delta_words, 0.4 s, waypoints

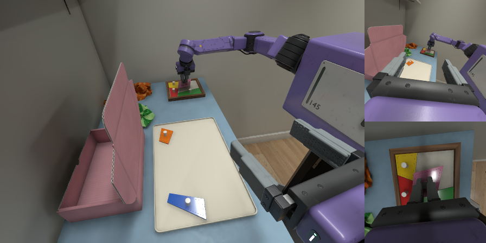R -13 446 906, -10 93 36, 97 0 26, 14. L 116 182 163, -31 7 95, 95 -5 32, 94. Base. Camera 516, -4 65 76, 100 6 0

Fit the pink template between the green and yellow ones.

R left 1 down 25 tipaway 0 close 14 L right 0 B500500500
